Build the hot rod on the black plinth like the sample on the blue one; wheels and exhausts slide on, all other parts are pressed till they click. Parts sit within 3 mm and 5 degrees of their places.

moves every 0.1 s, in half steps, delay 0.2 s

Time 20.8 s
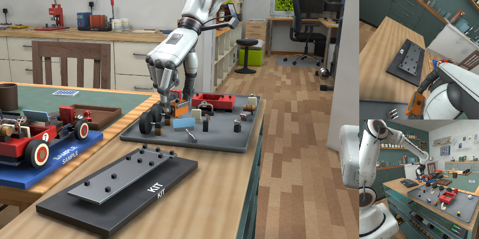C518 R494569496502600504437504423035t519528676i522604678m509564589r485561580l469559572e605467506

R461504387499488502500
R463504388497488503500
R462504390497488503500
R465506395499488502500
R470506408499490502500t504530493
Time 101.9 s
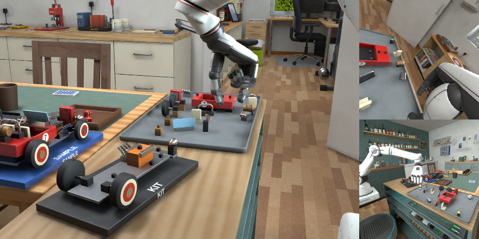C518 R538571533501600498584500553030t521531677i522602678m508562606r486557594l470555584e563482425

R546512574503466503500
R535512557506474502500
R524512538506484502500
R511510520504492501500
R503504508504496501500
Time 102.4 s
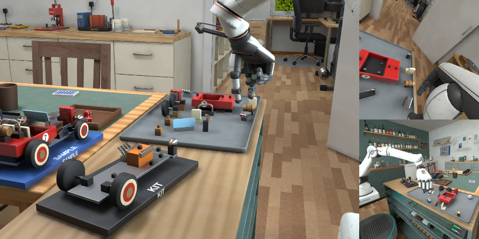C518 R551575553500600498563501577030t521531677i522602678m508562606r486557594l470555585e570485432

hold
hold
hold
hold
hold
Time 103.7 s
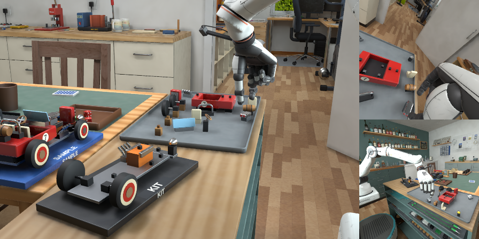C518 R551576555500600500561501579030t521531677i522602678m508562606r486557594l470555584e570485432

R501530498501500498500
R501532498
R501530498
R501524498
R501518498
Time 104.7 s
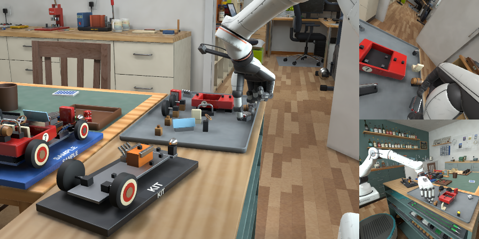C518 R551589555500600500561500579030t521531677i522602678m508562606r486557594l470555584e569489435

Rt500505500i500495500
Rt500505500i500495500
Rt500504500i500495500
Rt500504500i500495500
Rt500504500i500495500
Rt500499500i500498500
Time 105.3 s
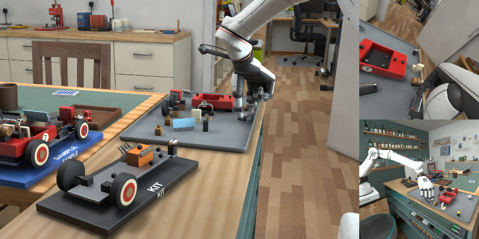C518 R551590555500600500561500579022t522536677i522597678m508561605r486557594l470555584e569489435

Rt500507498i500491497m500500498r500500498l500501499
Rt501515496i502484495m501500495r500500496l501500496
Rt502522494i503480494r500500496l501501496
Rm500500495r500500496l501501496
R501492498i502481495m500500495r500500496l501501496
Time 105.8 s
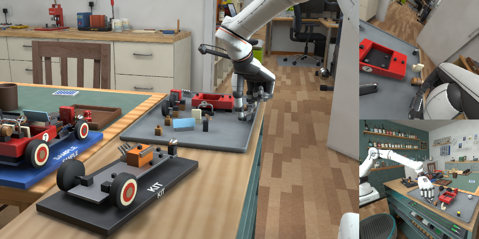C518 R551590555500600500561500579018t522538676i522593678m509562601r486557590l470556581e569489435

R501486498r500501496
R501480498m500500496r500501496l500501497
R501474496m500500496r500501496l500501497
R501468498
R501468498m500501496r500501496l500501497
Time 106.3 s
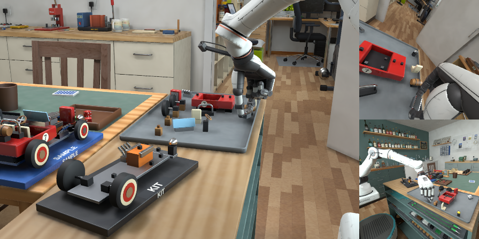C518 R552586555500600500561500579018t522539676i522594678m509562594r486558584l470558576e569488434

R501480498
hold
Rm500502498r499502498l500501499
hold
R500496496
R497490492500494500500
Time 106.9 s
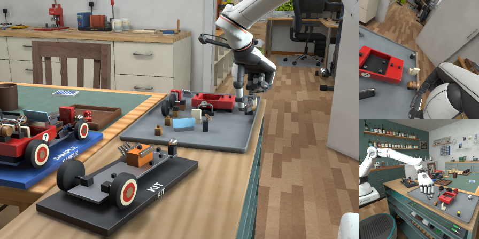C518 R552582555500600500561500579019t522539676i522594678m509564589r486560580l469559573e570487433

R491482484500486500500
R481478471500474500500
R472478456499464502500
R464478445499454502500
R460478439501448503500
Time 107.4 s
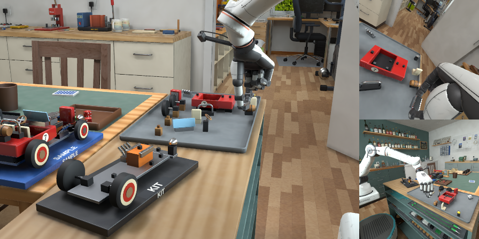C518 R547579549501600499546500589019t522539676i522594678m509564589r486560580l469560572e572480426

R458480438501444503500
R459482436499444502500
R459480436497444501500
R458480438499446502500
R462482444499450504500
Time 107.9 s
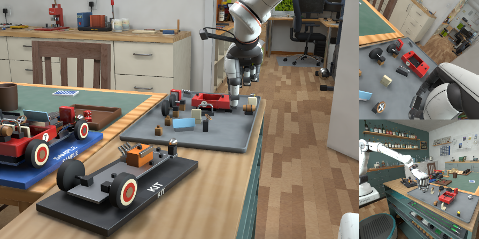C518 R536574532501600500495500600019t522539676i522594678m509564589r486560580l469560572e577469411

R464484445497452503500
R465486447497454503500
R464488449499454504500
R464490449499452504500
R462490444497450503500
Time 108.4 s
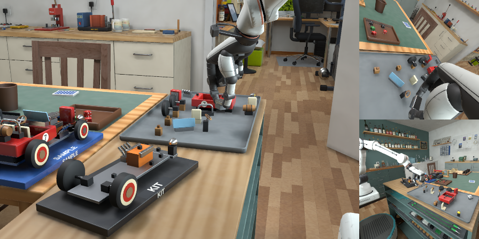C518 R526570518502600500452500588019t522539676i522594678m509564589r486560580l469560572e581465402

R459488440497448503500
R457488440497446503500
R458490438497446503500
R458492438497444503500
R456492437497444503500t501519495i503480494r500501499
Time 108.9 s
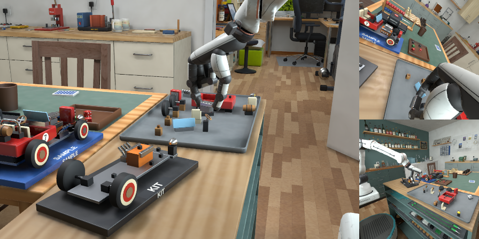C518 R515568502502600501416501554019t522539676i522594678m509564589r486560580l469560572e581464400

R456492437497444501500
R456492437497444501500
R458494438496444500500
R456494437496444500500
R456494437496444500500
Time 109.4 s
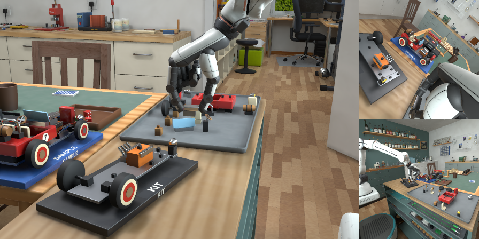C518 R503566485502600502400502504019t521538676i522594678m509564589r486561579l469559572e578465401

R457496435496444500500
R458496438496444500500
R458496438496444500500
R456500437496444500500
R457504435497446501500
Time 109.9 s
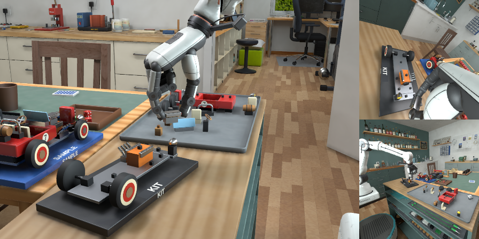C518 R491565469502600502412502453019t521538676i522594678m509564589r486561579l469559572e571468406

R458508438498446499500
R461508441496448499500
R466510450496456499500
R475510460498466499500
R484510474497478501500
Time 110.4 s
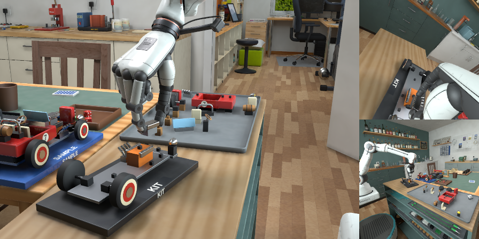C518 R481567454501600502441502419019t521538676i522594678m509564589r486561579l469559572e562472408

R491510485497488501500
hold
hold
R503498499
hold
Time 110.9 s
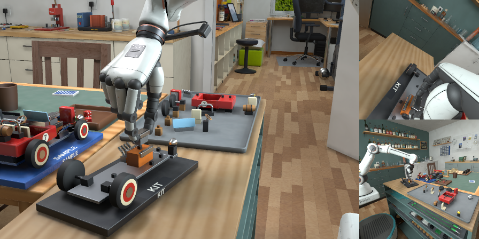C518 R478570449501600501454501411019t521538676i522594678m509564589r486561579l469559572e557475409

hold
hold
R504498500
hold
R503498499
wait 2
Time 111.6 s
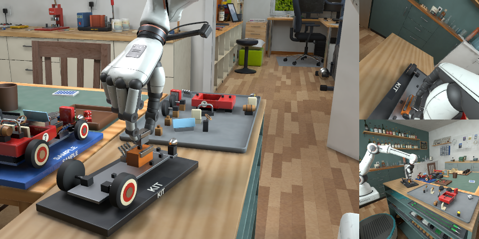C518 R478570449501600501454501411019t521538676i522594678m509564589r486561579l469559572e557475409

R501500498500500504500
R501502498501502507500
R503500499503502508500
R503500499501500507500
R501506498500500504500
R501508498
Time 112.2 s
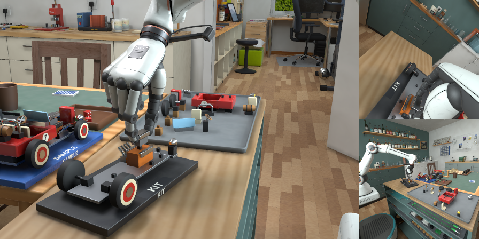C518 R478570449496600502453500412019t521538676i522594678m509564589r486561579l469559572e558474408

R501508498
R503506499
R503504499
hold
hold
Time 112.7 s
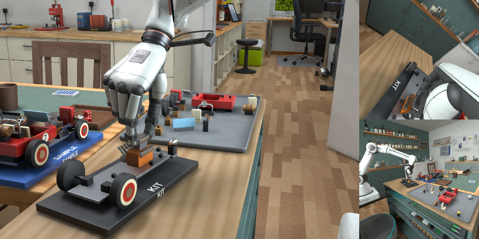C518 R478573449495600502453500412019t521538676i522594678m509564589r486561579l469559572e559474409

hold
R501502498500504500500t502530491i504471490r500501500
R501506498500508500500t503534489i505466488
R503510499500506500500t504536488i506465487
R503516499
R503524499
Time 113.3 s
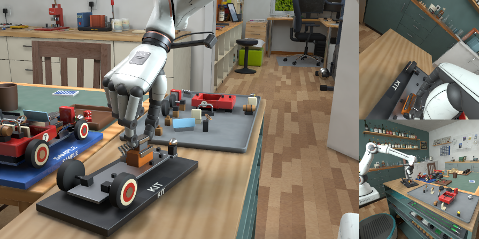C518 R478573449495600502450500414019t521539676i521593677m509564589r486561579l469560572e559473408

R503530499500500500500
R503536499
R503538499
R503536499
hold
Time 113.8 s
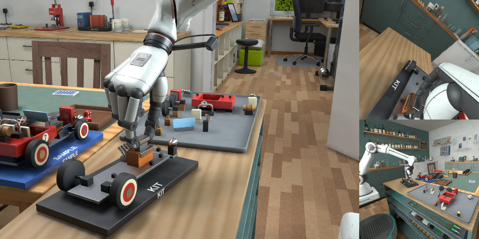C518 R478575449494600502449499414018t521539676i523593677m509564589r486561579l469560572e559474409

hold
R504520500
R504510500
R503502499
R503496499
